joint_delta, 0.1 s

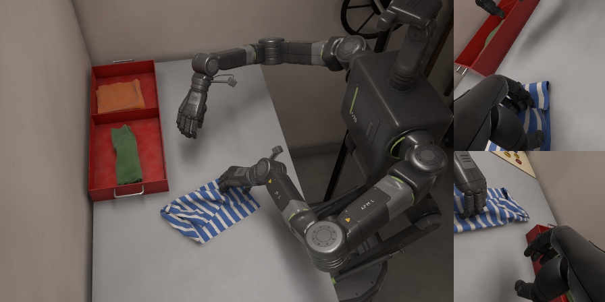R joints 55 47 -41 90 85 -68 -28, 540 -214 118, 8 12 -99, 55 82 14, 40, tips 15 19 124, 21 74 126, 4 75 126, -13 75 122, -28 76 109. L joints 81 27 -103 108 41 -51 60, 443 -23 17, 4 -4 -100, -76 65 -5, 41, tips 15 -18 124, 21 -74 125, 4 -74 125, -12 -74 122, -28 -76 109. Torso joints 311. Base. Camera 647 752 1234, -13 -60 -79, -98 21 0

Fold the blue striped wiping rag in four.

Rt500500500i500501500l500500501 L499501499503497497501479t502479497i500507499m500503499r500504500l500503500 B500500500
